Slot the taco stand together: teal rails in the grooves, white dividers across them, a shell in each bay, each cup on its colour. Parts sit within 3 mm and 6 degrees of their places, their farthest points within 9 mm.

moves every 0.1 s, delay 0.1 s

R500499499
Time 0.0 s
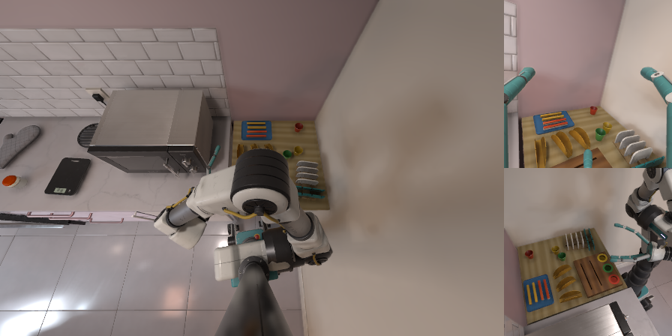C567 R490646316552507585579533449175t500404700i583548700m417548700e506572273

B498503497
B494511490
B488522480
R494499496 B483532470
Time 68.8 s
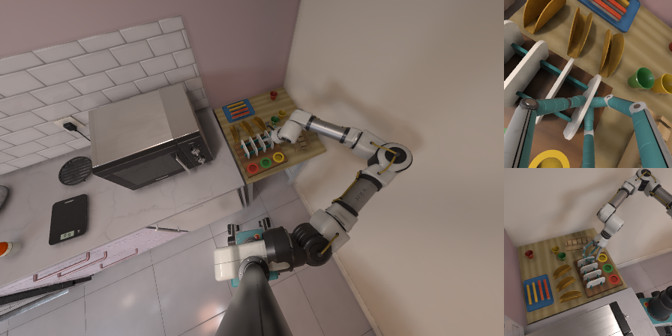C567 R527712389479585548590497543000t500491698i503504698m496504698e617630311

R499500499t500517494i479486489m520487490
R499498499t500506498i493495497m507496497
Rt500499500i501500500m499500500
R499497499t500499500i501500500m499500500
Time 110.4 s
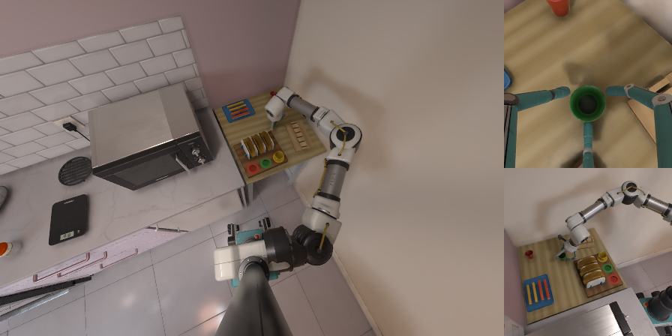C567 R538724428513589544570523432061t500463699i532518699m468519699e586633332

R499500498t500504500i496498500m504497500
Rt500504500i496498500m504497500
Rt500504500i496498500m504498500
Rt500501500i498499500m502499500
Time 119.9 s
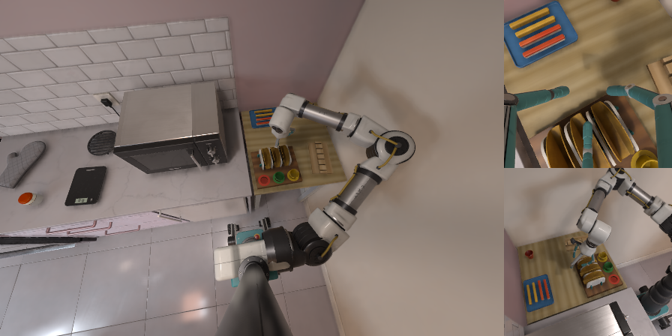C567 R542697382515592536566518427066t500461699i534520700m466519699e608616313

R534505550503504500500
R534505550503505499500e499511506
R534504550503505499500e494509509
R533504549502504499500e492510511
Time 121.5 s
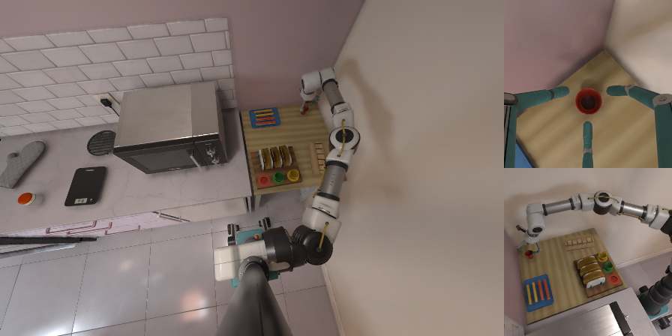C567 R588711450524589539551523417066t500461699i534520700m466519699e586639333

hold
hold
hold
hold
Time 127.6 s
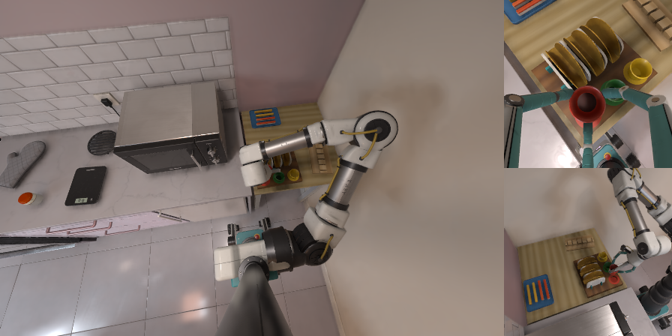C567 R520700328524588541553524419048t500469699i526515700m474515699e582597318

R495539491i494496499m504495499
R498527496
R499514498
hold
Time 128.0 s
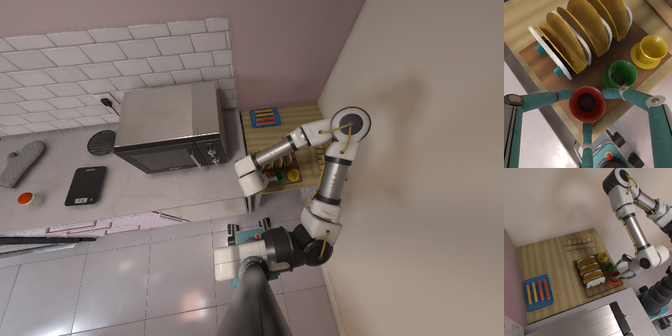C567 R519713325524588541553524418048t500469699i526515700m473514699e572603325

hold
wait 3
R499499499
R500500500i495494499m506496499
hold
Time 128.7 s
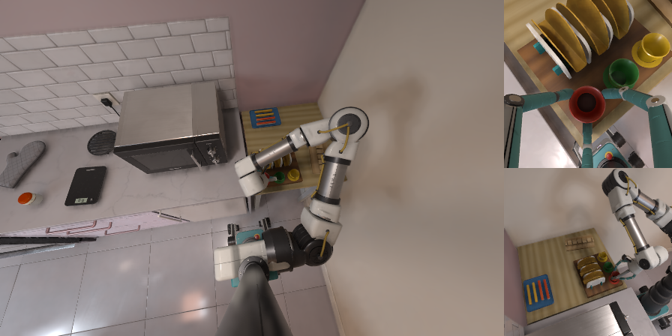C567 R519714325523588541553524418048t500469699i525515700m473514699e571604326

R499499499
hold
hold
R500500500493500502500
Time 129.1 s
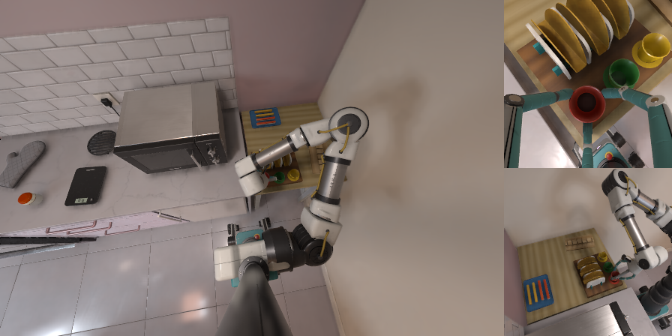C567 R519714325523588541553524418048t500469699i526514700m474514699e571604326

R501501502487500503500
R501502502488500503500e533513497
R500504501493500502500
R499506499
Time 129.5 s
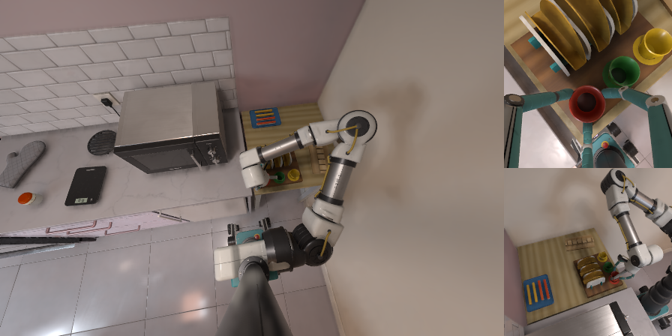C567 R519715325521593530552516416048t500469699i526514700m474514699e580607325

R498507498
R498507498
R499506498
R499505499
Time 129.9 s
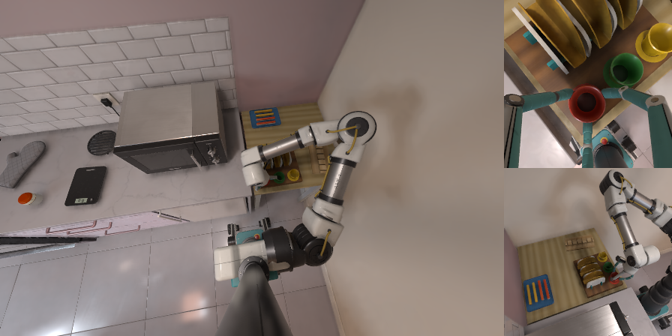C567 R519718325520594528552514416048t500469699i526514700m474514699e579609326

R499503499
R499502499
hold
Ri494495498m504496499
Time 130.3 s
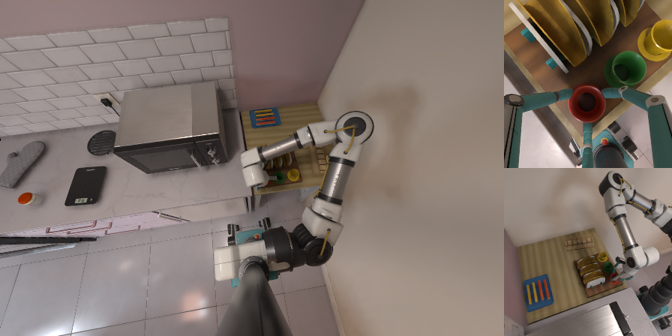C567 R519720325520594528552514416048t500469699i526514700m474515699e579610327

hold
hold
Rt500503499i497498499m502498499
R499500499t500501500i500500501m501500500
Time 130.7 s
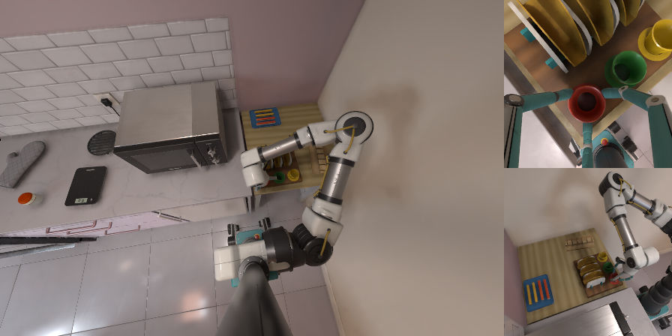C567 R519720325520594528552514416048t500469699i526514700m474514699e579610327

Rt500499500i501500500m499501500
R499499499t500498500i501500500m499501500
R499493499t500498500i502501500m498501500
R499485499t500497500i502501500m497501500
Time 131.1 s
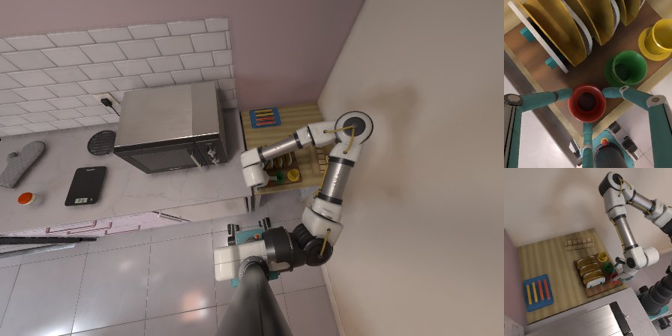C567 R519720325520594528552514416051t500467699i528515700m473515699e579610327

R499477499t500493500i507504500m493504500e511488489
R499471498t500495500i506504499
R499461496i504503499
R498453494m499501500
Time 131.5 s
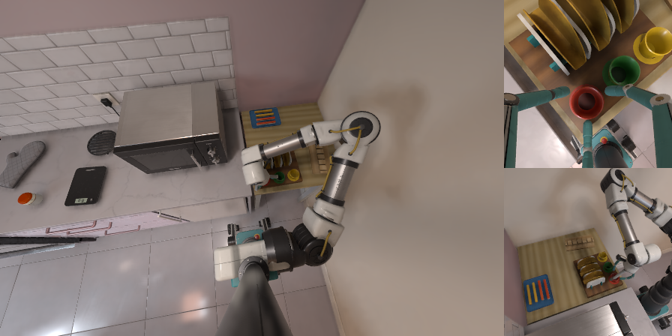C567 R519713325520594528552514416064t500461699i534519700m467519699e581606324

R498448490
R497448486e512478478
R496454484
R496463485
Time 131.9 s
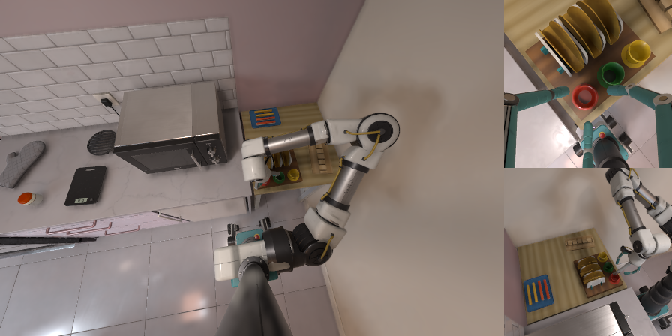C567 R519696322520594528552514416066t500461699i535520699m466520699e586599317

R497477488
R498489492
hold
hold
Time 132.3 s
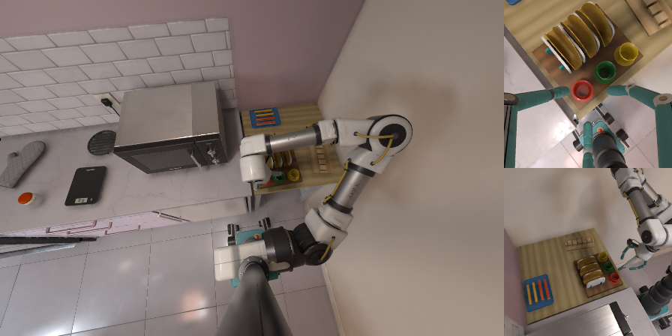C567 R518686318520594528552514416066t500461699i535520699m466520699e587594313

R499499498
hold
hold
hold
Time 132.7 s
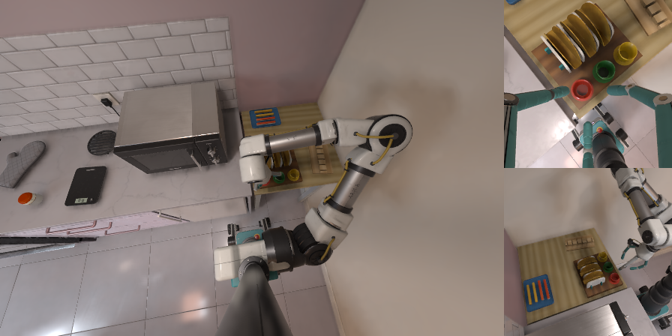C567 R518686318520594528552514416066t500461699i535520699m466520699e587594313

hold
hold
hold
hold
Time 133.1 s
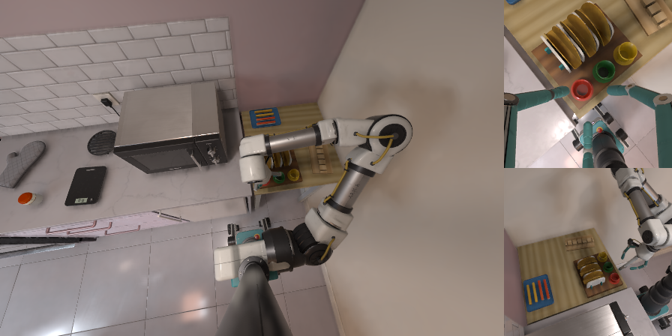C567 R518686318520594528552514416066t500461699i535520699m466520699e587594313

done
